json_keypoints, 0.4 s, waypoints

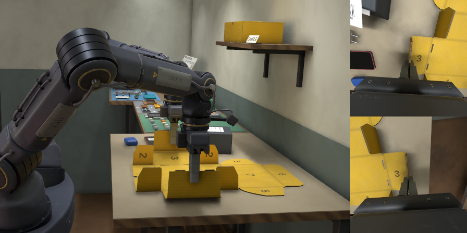R 484 -181 66, 0 -1 -100, 0 -100 1, 2. L 485 183 65, 0 0 -100, 0 -100 0, 2. Base. Camera 287 -1143 404, 15 97 -19, 99 -14 3
{"right": {"points": [483.6, -179.4, 185.9, 483.9, -169.6, 65.8, 483.8, -191.7, 66.0]}, "left": {"points": [485.3, 183.1, 185.5, 484.8, 172.4, 65.4, 484.7, 194.5, 65.5]}, "base": [0.0, 0.0, 0.000]}

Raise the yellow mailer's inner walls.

{"right": {"points": [483.7, -156.1, 221.3, 483.9, -146.6, 101.2, 483.8, -166.6, 101.3]}, "left": {"points": [485.2, 160.0, 221.3, 484.7, 149.7, 101.3, 484.7, 169.9, 101.3]}, "base": [-0.1, -0.1, 0.000]}
